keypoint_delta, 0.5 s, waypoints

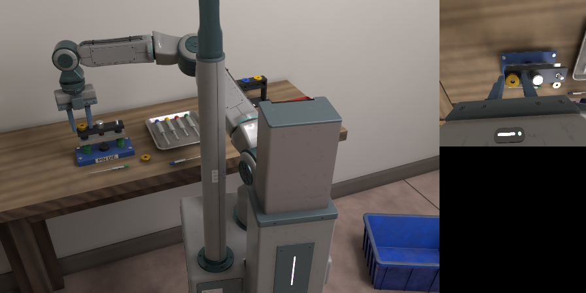R -425 689 1154, 0 100 0, 92 0 39, 37. Base. Camera 808, -1 56 83, 100 1 0

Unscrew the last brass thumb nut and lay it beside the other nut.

R500500500513499563488500436 B500500500
